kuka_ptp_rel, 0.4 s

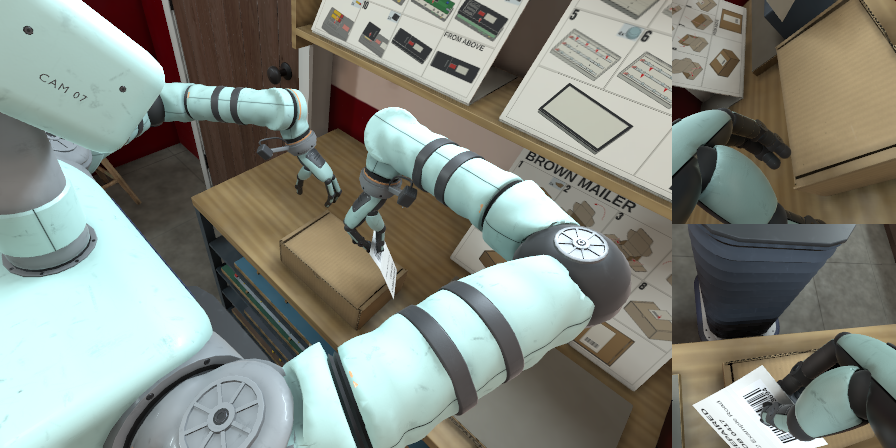R joints 101 46 -83 103 142 -100 -22, 411 -93 1046, 23 -47 -85, -58 64 -51, 0, tips 13 35 104, 17 43 105, 4 43 105. L joints 62 56 -51 107 104 -80 17, 469 128 979, -5 11 -99, -42 90 13, 56, tips 13 -5 105, 18 -73 105, 3 -73 105. Torso joints 279. Base. Camera 43 -311 1536, 52 45 -72, 71 -70 7

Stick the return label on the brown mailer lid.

R: PTP_REL {A1 -2.10, A2 -4.05, A3 2.80, A4 9.32, A5 -12.56, A6 -0.77, A7 -9.55}
L: PTP_REL {A1 2.72, A2 -2.63, A3 -2.70, A4 1.33, A5 -3.43, A6 -1.23, A7 9.12}
L: GRIP(55.5)
